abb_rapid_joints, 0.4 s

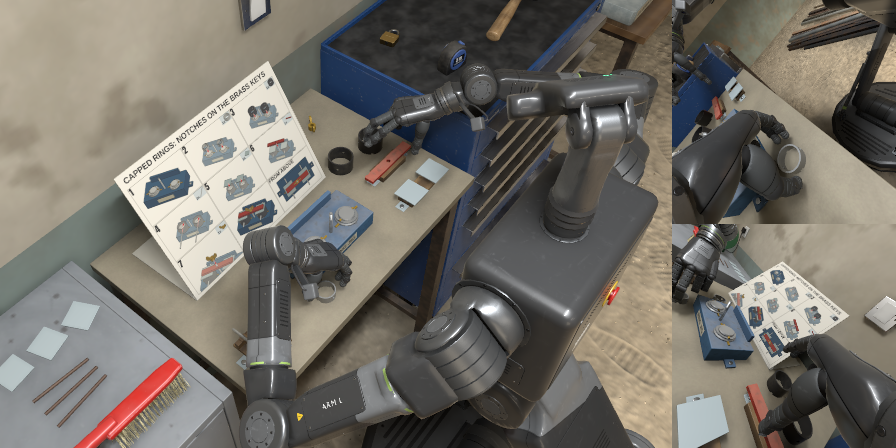R joints 29 72 -34 118 93 -33 -22, 444 -227 116, 27 31 -91, 61 68 41, 96, tips 15 -12 123, 24 105 124, 6 106 125, -10 40 66, -21 39 60. L joints 40 37 -43 109 85 -88 -53, 357 105 29, 0 0 -100, 29 96 0, 58, tips 15 -11 124, 24 -83 126, 6 -84 125, -10 -40 66, -21 -40 60. Torso joints 306. Base. Camera -118 660 1157, 39 -48 -78, -77 -63 0
T_ROB_R: MoveAbsJ [28.8,72.4,-34.0,117.9,92.8,-33.0,-21.9], vmax, fine, tool0;
T_ROB_R: g_MoveTo 96.0;
T_ROB_R: Set_thumb [15.1,-12.3,123.0];
T_ROB_R: Set_index [24.0,105.4,124.4];
T_ROB_R: Set_middle [6.1,106.3,125.3];
T_ROB_R: Set_ring [-10.3,40.4,66.1];
T_ROB_R: Set_little [-21.1,38.8,59.7];
T_ROB_L: MoveAbsJ [40.2,36.6,-42.5,109.2,84.9,-88.4,-52.6], vmax, fine, tool0;
T_ROB_L: g_MoveTo 57.9;
T_ROB_L: Set_thumb [15.1,-10.6,124.3];
T_ROB_L: Set_index [23.7,-83.2,125.5];
T_ROB_L: Set_middle [5.8,-83.8,125.3];
T_ROB_L: Set_ring [-9.9,-40.3,66.3];
T_ROB_L: Set_little [-21.5,-39.5,59.5];
Set_torso [305.5];
Set_base [0.0,0.0,0.0];

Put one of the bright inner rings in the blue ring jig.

T_ROB_R: Set_thumb [14.9,-12.0,123.1];
T_ROB_R: Set_index [24.0,105.4,124.3];
T_ROB_R: Set_middle [5.9,106.3,125.3];
T_ROB_R: Set_ring [-10.4,40.6,66.1];
T_ROB_R: Set_little [-20.7,38.7,59.5];
T_ROB_L: MoveAbsJ [39.3,36.7,-42.9,108.8,84.1,-87.5,-53.6], vmax, fine, tool0;
T_ROB_L: g_MoveTo 50.5;
T_ROB_L: Set_thumb [15.1,-16.6,124.3];
T_ROB_L: Set_index [23.7,-77.7,125.5];
T_ROB_L: Set_middle [5.8,-78.3,125.3];
T_ROB_L: Set_ring [-9.9,-40.3,66.8];
T_ROB_L: Set_little [-21.0,-39.8,59.6];
Set_base [0.0,-0.1,0.0];
